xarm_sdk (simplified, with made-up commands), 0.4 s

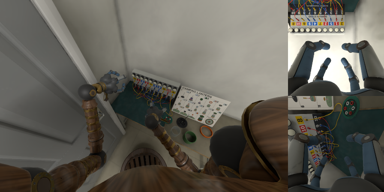R 460 -186 196, 57 -32 -76, -2 91 -41, 99, tips 0 -60 179, 59 0 179, 0 59 179, -60 0 179. L 648 67 444, 70 -52 -48, 15 77 -62, 60, tips 0 40 179, 40 0 179, 0 -40 178, -40 0 179. Base. Head -10 54. Camera 105 -13 962, 57 -11 -81, -18 -98 0
right.set_servo_cartesian([460.4, -186.1, 196.1, -151.8, 31.0, -163.5])
right.set_gripper_position(432)
right.move_thumb(0.0, -59.6, 178.8)
right.move_index(59.4, -0.2, 178.9)
right.move_middle(0.1, 59.3, 178.5)
right.move_ring(-59.5, -0.3, 178.5)
left.set_servo_cartesian([647.9, 66.7, 443.7, -128.1, 38.4, -152.3])
left.set_gripper_position(261)
left.move_thumb(0.0, 39.5, 178.8)
left.move_index(40.1, -0.3, 178.5)
left.move_middle(0.0, -40.0, 178.5)
left.move_ring(-40.0, -0.1, 178.5)
base.move(0.0, 0.0, 0.0)
head.move(-10.5, 54.3)

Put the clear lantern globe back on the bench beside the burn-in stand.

right.set_servo_cartesian([459.6, -185.8, 233.2, -151.8, 31.0, -163.5])
right.set_gripper_position(434)
right.move_thumb(0.0, -60.2, 178.8)
right.move_index(59.5, -0.2, 178.8)
right.move_middle(0.1, 59.4, 178.5)
right.move_ring(-59.6, -0.3, 178.5)
left.set_servo_cartesian([648.3, 66.3, 480.6, -128.0, 38.4, -152.3])
left.move_thumb(0.0, 39.6, 178.7)
left.move_index(40.2, -0.3, 178.5)
left.move_middle(0.0, -40.2, 178.4)
left.move_ring(-40.1, -0.1, 178.5)
base.move(-0.1, 0.0, 0.0)
head.move(-10.4, 54.2)
